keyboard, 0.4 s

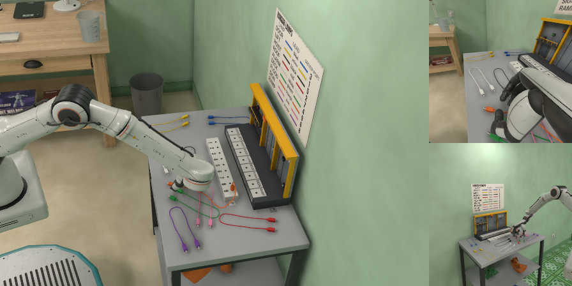R -80 1191 1168, -44 87 21, 43 0 90, 10, tips 24 44 154, 25 90 157, 9 61 105, -14 57 94, -31 55 85. Base. Camera 2033, 3 65 76, 100 -4 0

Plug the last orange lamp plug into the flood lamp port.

> a12 f9 w6 e1 x1
